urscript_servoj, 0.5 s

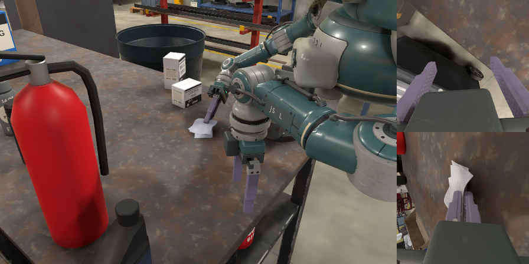R joints 0 61 -22 59 138 -61 -21, 313 -337 904, 47 67 -57, -33 -47 -82, 4. L joints 72 39 -78 110 77 -94 69, 317 135 1011, 0 0 -100, 0 -100 0, 80. Torso joints 667. Camera 467 591 1440, -11 -84 -53, -99 13 1
servoj([-0.0009, 1.0566, -0.3896, 1.0224, 2.4066, -1.0651, -0.3735]) # right
rq_move(242) # right
servoj([1.2481, 0.6859, -1.3685, 1.9164, 1.3353, -1.6481, 1.1963]) # left
rq_move(0) # left
set_torso([0.667])

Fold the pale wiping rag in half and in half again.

servoj([0.2274, 1.2450, -0.5808, 1.2741, 2.1946, -0.9977, -0.0206]) # right
rq_move(235) # right
servoj([1.2501, 0.6859, -1.3673, 1.9169, 1.3373, -1.6501, 1.1965]) # left
set_torso([0.666])
